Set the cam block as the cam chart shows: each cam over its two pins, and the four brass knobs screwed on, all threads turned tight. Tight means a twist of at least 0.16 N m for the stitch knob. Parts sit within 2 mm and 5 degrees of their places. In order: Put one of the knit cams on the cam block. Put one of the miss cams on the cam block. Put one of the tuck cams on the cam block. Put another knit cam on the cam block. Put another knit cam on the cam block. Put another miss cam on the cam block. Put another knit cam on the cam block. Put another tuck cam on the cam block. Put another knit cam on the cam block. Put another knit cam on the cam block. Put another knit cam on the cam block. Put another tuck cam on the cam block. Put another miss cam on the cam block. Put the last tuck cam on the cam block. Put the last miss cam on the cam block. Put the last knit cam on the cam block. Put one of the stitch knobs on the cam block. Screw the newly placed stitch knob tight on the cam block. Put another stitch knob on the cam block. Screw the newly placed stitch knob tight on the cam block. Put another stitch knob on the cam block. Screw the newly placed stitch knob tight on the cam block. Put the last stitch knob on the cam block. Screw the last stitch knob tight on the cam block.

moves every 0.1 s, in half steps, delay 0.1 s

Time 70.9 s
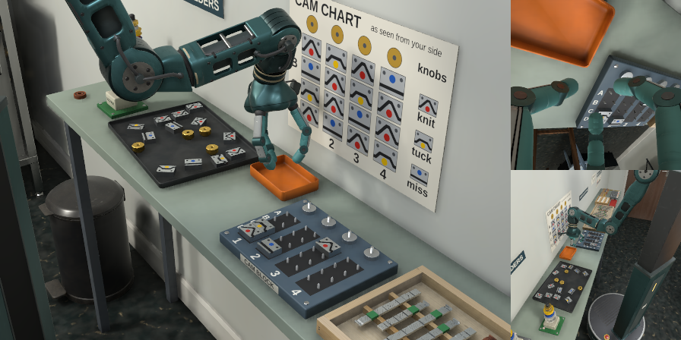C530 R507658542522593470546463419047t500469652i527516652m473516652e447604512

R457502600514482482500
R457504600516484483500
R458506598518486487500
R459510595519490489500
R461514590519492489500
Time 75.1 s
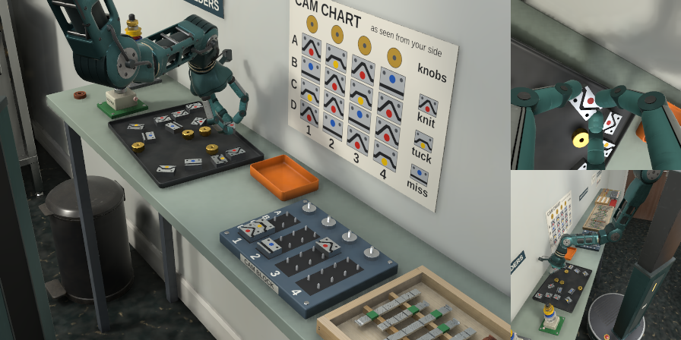C530 R486669596542591502549479415026t500473652i508505646m477513652e437603524

R502498499499498498500t500509497i505503502m511494496
R504494494497492495500t500508497i505503502m510494496
R507488486494484492500t500507498m509495497
R511482477491476486500
R516480473489468481500t500508497m510494496
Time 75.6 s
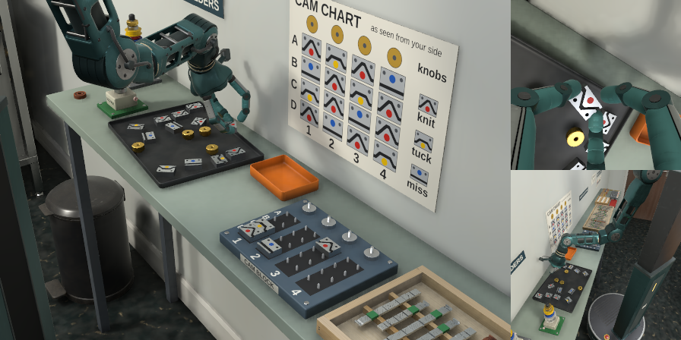C530 R488667594546589503555474420031t500472652i514508648m476514652e436604522

R521478465485460478500m509494496
R525478459482456476500
R527478454479452475500
R529480450475450472500
R533484449474446473500t500509497i499500500m510493496
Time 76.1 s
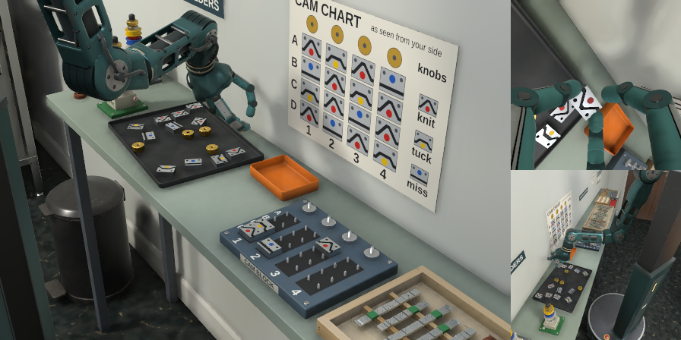C530 R495660583563577513573447457031t500472652i514508648m476514652e433606514

R535488443471444476500
R536492441467444478500m511493496
R538496440468444480500m510493496
R539500437467446482500t500508497
R537500434466446485500i501500500m510494496
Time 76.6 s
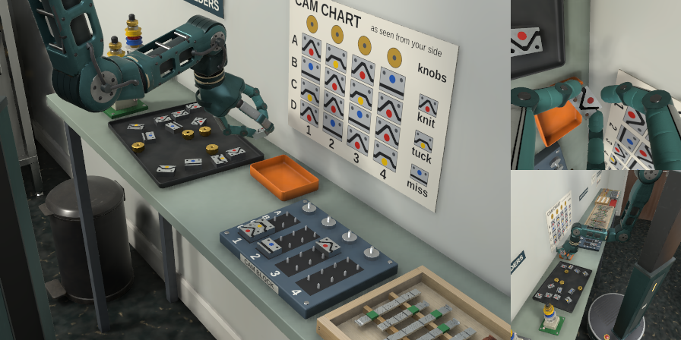C530 R505658567567569527569428513031t500472652i513508648m476514652e431607508

R536502432466446490500
R536502432467448491500
R536502432466448494500
R535504430468448498500
R533504429467448500500
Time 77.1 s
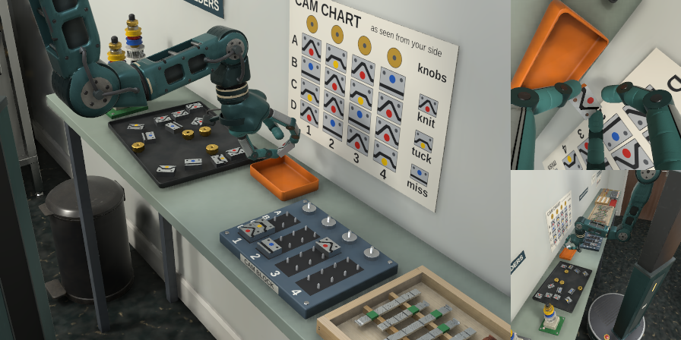C530 R514659548556575536545436563031t500472652i514508648m476514652e433607506

R530504428466448503500
R525502428468448507500
R521502428469446510500
R516500428468444513500
R513500430469442515500
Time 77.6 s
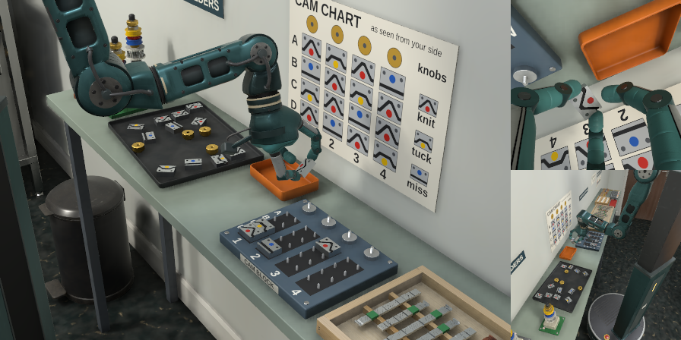C530 R520660531534587536513458590031t500472652i514508648m476514652e441606505

R509500431471442518500
R505500431470440521500
R500500436470438521500
R495502438471438523500
R492506442473438526500m510493496
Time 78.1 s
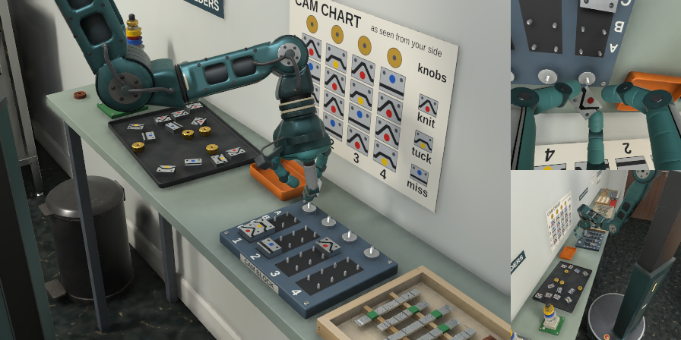C530 R520661512500598521466481592031t500472652i514508648m476514652e450604505

R489510445475440525500
R487512451477440526500
R486514456479442526500
R487516464482448522500m510493496
R488516470485454520500m510493496
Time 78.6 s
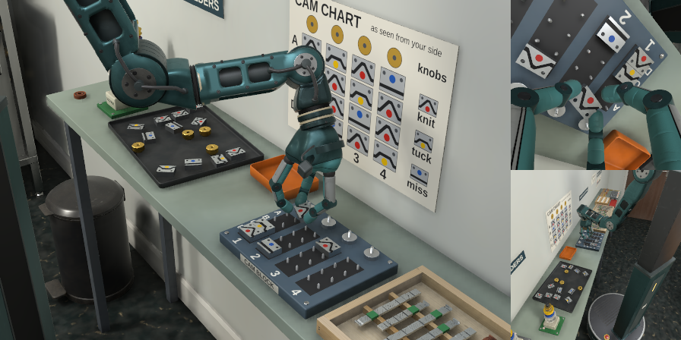C530 R517664498473596492426485565031t500472652i514508648m476514652e454602504

R489514477488464517500m510493496
R490512483490472511500m510493496
R494506492495484507500m510493496
Rm510493495
Rm510493495
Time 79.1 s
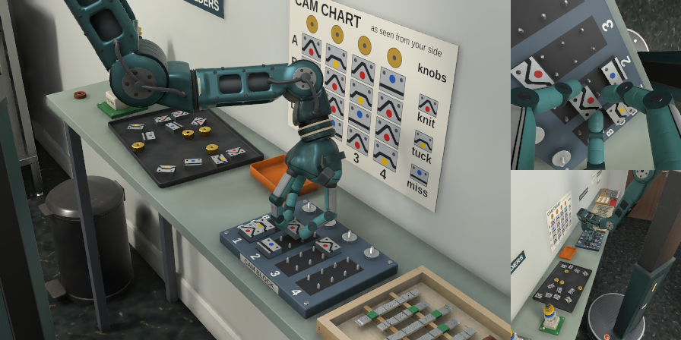C530 R514667492466591476413480546031t500472652i514508648m476514652e454602505

R500500500m510493496
R500502500t500509497i499499500m510492496
R497508499m511492496
R497512499m511492495
R498514501m510492495
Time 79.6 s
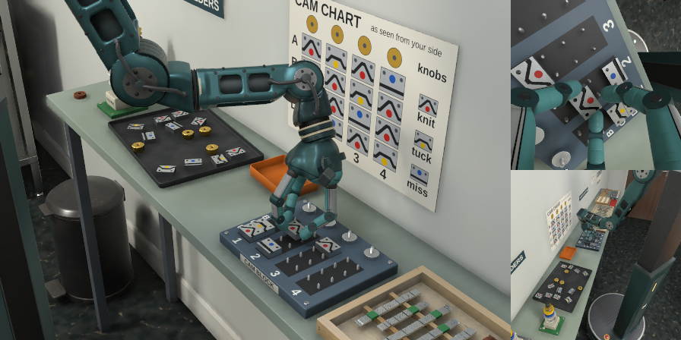C530 R514668492466591476414480546030t500472652i513508648m476514652e454602505

R500514500m510493496
R502512499t500508497i501501500m509493496
R500510500m508493496
Rm508493496
Rm509493496
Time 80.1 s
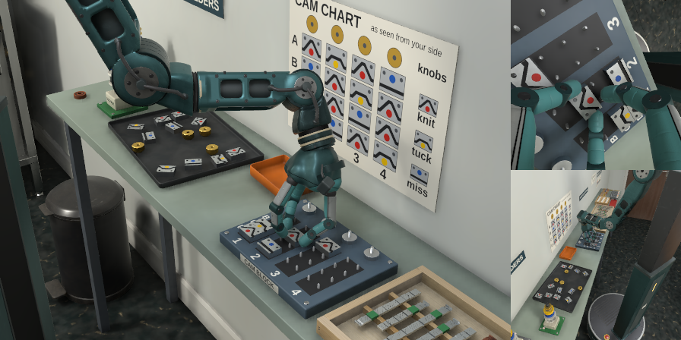C530 R514671492466591476414480546031t500472652i514508648m476514652e455602505

Rt500509497i499499500m510492496
Ri498499499m511491495
R500502500t500507497m509493496
Rt500502499i501500500m503498499
R500500500t500499500m499500500
Rt500499500i503502501m499501500
R500500500t500498500i503502501m498501500
R500498500t500498500i504502501m498501500
Rt500494500i508505501m495503500
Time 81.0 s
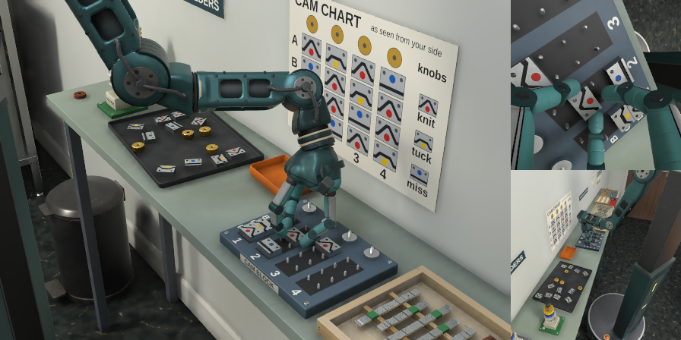C530 R514671492466591476414480546036t500470652i516509649m474515652e454602505

R500498500t500494500i511506502m495503500
Rt500496500i511506503
Ri508505503
hold
Rt500502501i500500501m502499501
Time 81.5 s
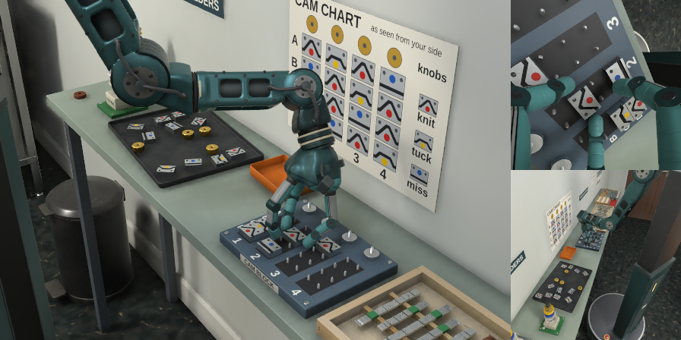C530 R514671492466591476414480546052t500464652i528516652m470518652e454602505

R500496500t500501500i498499500m502499500
R500490500t500501500i497498500m503498500
R500482500t500502499i496498499m503498499
R499474503
R493474514501496502500t500499500i501500500m501500500
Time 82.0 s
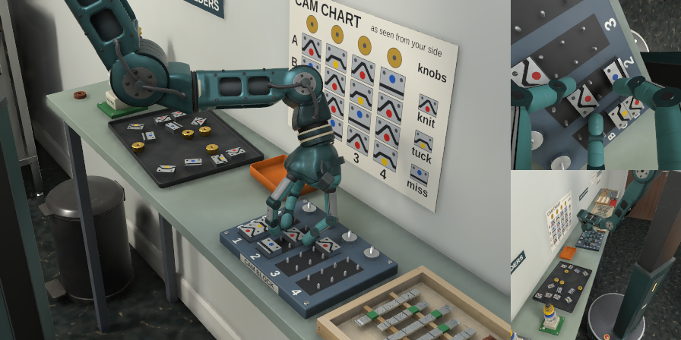C530 R514667493466591476414480546046t500467652i525515652m473516652e454602505

R486476527499492503500t500501500i499500500m502499500
R478480542499486503500t500500501i502501501m499500501
R470484554499482503500t500501500i499499500m502499500
R462488565499478503500t500501500
R457490572501476502500t500501500i502501500m499501500
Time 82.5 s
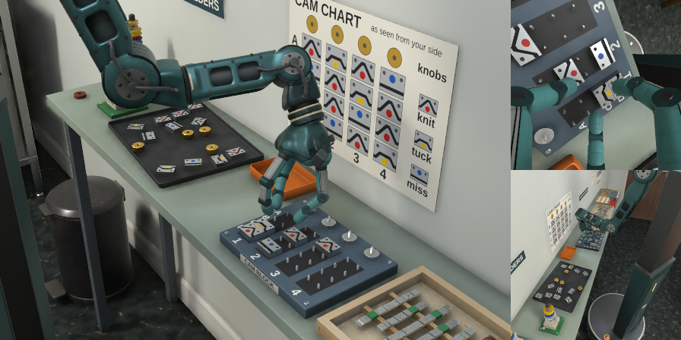C530 R508662504468590471408478534045t500467652i525515652m474515652e447604507

R454494580503472501500
R451496583503470501500
R446498586502466499500
R444498587504464498500
R442502588508464498500
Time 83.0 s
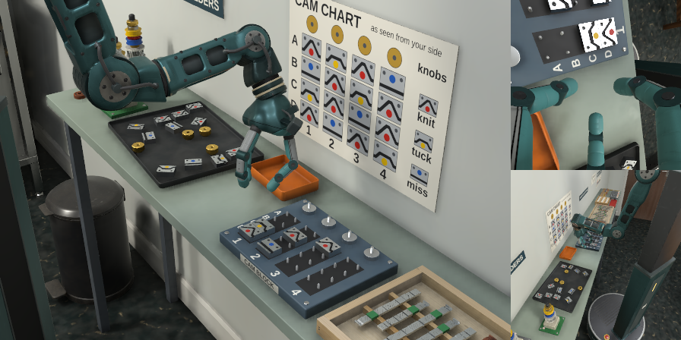C530 R494661527479591464402479505047t500468652i528516652m472516652e436607509

R441504586508464498500
R442506583510464497500
R442508579510464497500
R444510573512466497500
R447514565513468498500
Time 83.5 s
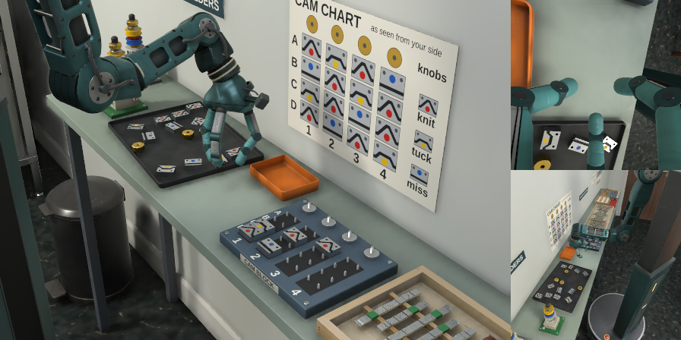C530 R479662548494594466406483471047t500468652i528516652m472516652e429607508

R452518556511472499500
R457522549509474500500
R461524539507478501500
R466524532505482502500
R475522523505486502500
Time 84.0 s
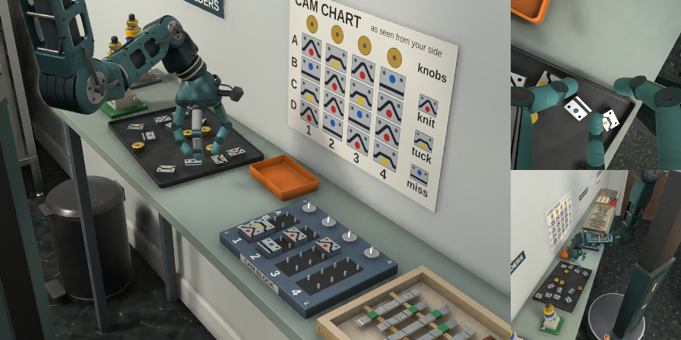C530 R469668560501596472414486450047t500468652i528516652m472516652e426608507

R484516517504490500500
R490510507503494501500
hold
hold
hold
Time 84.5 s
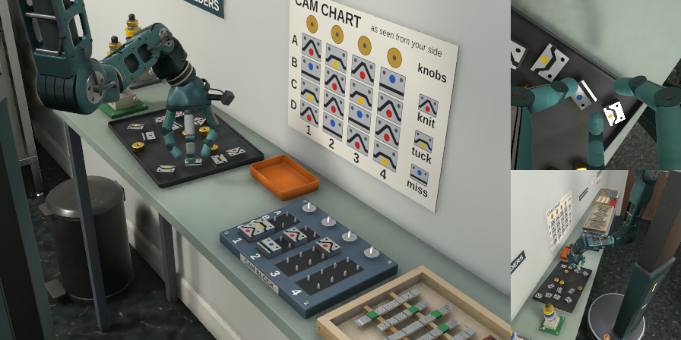C530 R466671563502597474418487444047t500468652i528516652m472516652e426608507

R503512501
R505524502499500498500
R505524502
R501518502
hold
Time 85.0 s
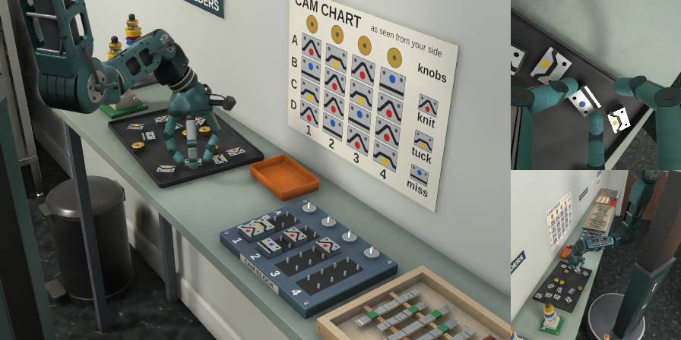C530 R467675564503596474418487444047t500468652i528516652m472516652e426608508

R499504498
hold
hold
R500500500t500502500i498499500m502499500
R500502500t500504500i496498500m504498500
Rt500504500
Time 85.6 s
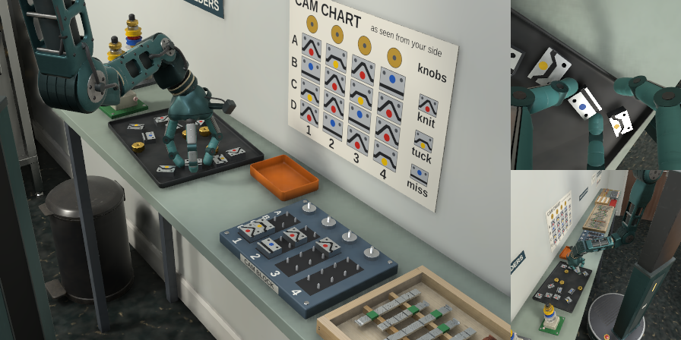C530 R466676563503597474418487444044t500470652i526515652m473515652e426608508

Rt500504500i496498500m504498500
Rt500503499i496498498m505497498
R502500499t500508497i489494495m512493495
R500492500t500514494i484491492m519489491
R500480500
